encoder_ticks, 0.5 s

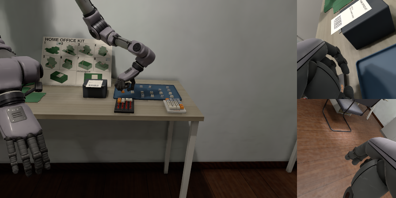R joints 22 -13 63 -16 -49 8, 611 -158 93, 0 0 -100, 100 0 0, 96, tips 15 -12 123, 26 105 124, 5 106 125, -16 106 122, -40 102 103. L joints -3 33 84 65 -101 -119, 289 409 48, 0 1 -100, 45 89 0, 11, tips 16 -28 109, 22 -64 110, 5 -43 74, -11 -40 66, -27 -38 60. Torso joints 612. Base. Camera 1138 -298 460, -64 67 -38, 70 71 6
2304,1905,2762,1865,1490,2134,96,15,-12,123,26,105,124,5,106,125,-16,106,122,-40,102,103,2016,2418,3006,2783,898,692,11,16,-28,109,22,-64,110,5,-43,74,-11,-40,66,-27,-38,60,612,0,0,2048

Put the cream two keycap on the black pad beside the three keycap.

2304,1905,2761,1864,1491,2134,96,15,-12,123,26,105,124,5,106,125,-16,106,122,-40,102,103,1982,2537,2852,2915,994,587,11,16,-28,109,23,-64,110,5,-43,74,-11,-40,66,-27,-38,60,612,0,0,2048
